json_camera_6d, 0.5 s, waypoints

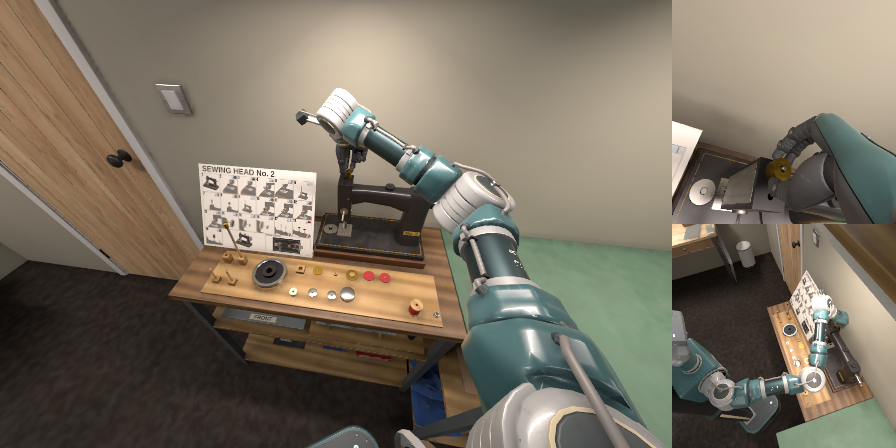R 32 -162 682, 0 72 69, 41 -63 66, 19, tips 15 28 124, 24 62 126, 6 63 125, -10 41 58, -21 41 52. Base. Head -21 44. Camera 654, 0 -72 -69
{"arm": {"position": [0.032, -0.162, 0.682], "rotation": [-0.912, -0.286, 0.295, 0.411, -0.628, 0.660], "gripper": 0.019, "thumb": [0.015, 0.028, 0.124], "index": [0.024, 0.062, 0.126], "middle": [0.006, 0.063, 0.125], "ring": [-0.010, 0.041, 0.058], "little": [-0.021, 0.041, 0.052]}, "base": [0.000, 0.000, 0.000], "head": [-0.360, 0.762]}

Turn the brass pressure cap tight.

{"arm": {"position": [0.033, -0.163, 0.681], "rotation": [-0.982, -0.127, 0.137, 0.187, -0.679, 0.710], "gripper": 0.028, "thumb": [0.015, 0.023, 0.124], "index": [0.024, 0.068, 0.126], "middle": [0.006, 0.069, 0.125], "ring": [-0.009, 0.040, 0.059], "little": [-0.021, 0.040, 0.053]}, "base": [0.000, 0.000, 0.000], "head": [-0.360, 0.762]}
